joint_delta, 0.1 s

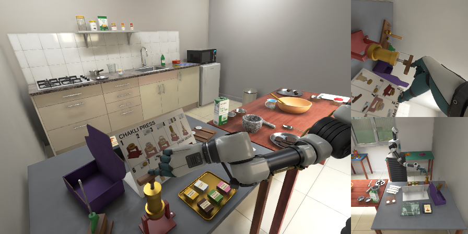R joints 28 9 61 -45 -29 -17, 654 -417 242, 35 -84 -41, 93 36 5, 66, tips 15 -9 124, 16 101 125, 6 44 74, -10 40 66, -21 39 59. Torso joints 455. Base. Camera 770 -4 594, -33 -85 -41, -93 38 -5

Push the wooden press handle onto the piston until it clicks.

R502495526544464440497t500500500i508497501m500500500r500500500l500501499 B500500500
